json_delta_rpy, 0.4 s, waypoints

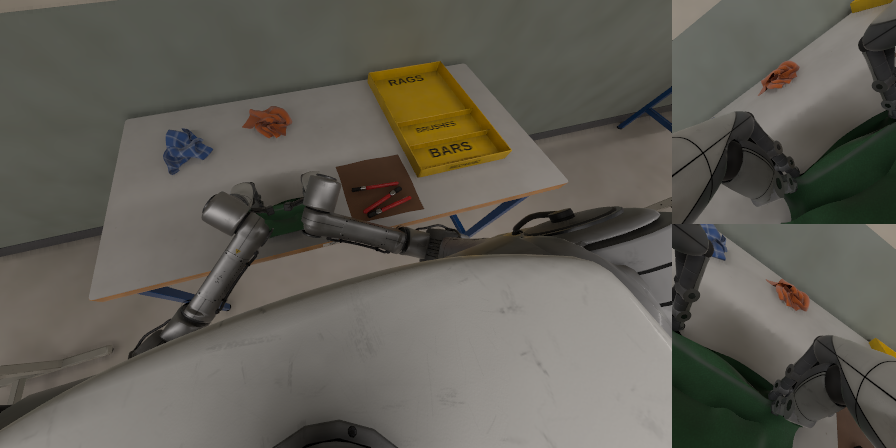R 519 -65 829, 5 3 -100, 100 -7 5, 0, tips 17 43 135, 26 53 136, 6 53 135, -11 45 61. L 534 104 838, 8 -4 -100, -99 7 -8, 0, tips 17 -41 135, 26 -52 135, 6 -51 134, -11 -47 60. Base. Camera 113 -19 1462, 41 -14 -90, -31 -95 0

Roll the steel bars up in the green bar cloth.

{"right": {"position": {"x": -1.0, "y": -2.5, "z": 10.0}, "rotation": {"roll": -0.4, "pitch": -2.2, "yaw": 0.0}, "thumb": {"thumb_x": 5.7, "thumb_y": 42.6, "thumb_z": -24.2}, "index": {"index_x": -8.4, "index_y": -22.4, "index_z": -11.9}, "middle": {"middle_x": -2.0, "middle_y": -18.8, "middle_z": -12.5}, "ring": {"ring_x": 0.0, "ring_y": 0.9, "ring_z": -0.4}}, "left": {"position": {"x": 0.0, "y": 0.3, "z": -0.2}, "thumb": {"thumb_x": 5.8, "thumb_y": -42.2, "thumb_z": -23.8}, "index": {"index_x": -8.0, "index_y": 21.2, "index_z": -10.8}, "middle": {"middle_x": -2.0, "middle_y": 17.2, "middle_z": -11.6}, "ring": {"ring_x": 0.0, "ring_y": 0.6, "ring_z": -0.1}}}
